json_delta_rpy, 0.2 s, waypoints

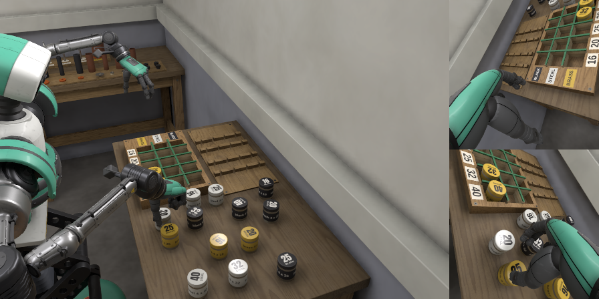R 393 -221 950, 0 1 -100, 70 72 0, 56, tips 15 11 125, 23 83 126, 6 82 125, -10 40 66, -21 40 59. L 426 392 1041, -2 0 -100, -71 70 1, 93, tips 15 7 124, 24 -101 126, 7 -101 125, -10 -40 66, -21 -39 60. Base. Camera 280 -1004 1642, 29 80 -54, 94 -34 -1

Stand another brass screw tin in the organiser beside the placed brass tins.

{"right": {"position": {"x": -0.8, "y": -26.7, "z": -5.3}, "rotation": {"roll": -0.1, "pitch": 0.2, "yaw": -0.1}, "thumb": {"thumb_x": 0.0, "thumb_y": 0.1, "thumb_z": 0.0}, "index": {"index_x": 0.0, "index_y": -0.1, "index_z": 0.0}, "middle": {"middle_x": 0.0, "middle_y": -0.2, "middle_z": 0.0}, "ring": {"ring_x": 0.0, "ring_y": 0.0, "ring_z": -0.4}, "little": {"little_x": -0.6, "little_y": 0.1, "little_z": -0.5}}, "left": {"position": {"x": 0.1, "y": 0.1, "z": -0.1}, "thumb": {"thumb_x": 0.1, "thumb_y": 0.1, "thumb_z": -0.4}, "index": {"index_x": -0.1, "index_y": 0.0, "index_z": 0.0}, "middle": {"middle_x": -0.1, "middle_y": -0.5, "middle_z": -0.7}, "ring": {"ring_x": 0.0, "ring_y": 0.0, "ring_z": -0.3}, "little": {"little_x": 0.2, "little_y": 0.1, "little_z": 0.0}}, "base": {"forward": 0.0, "left": -0.1, "turn_left": 0.0}}
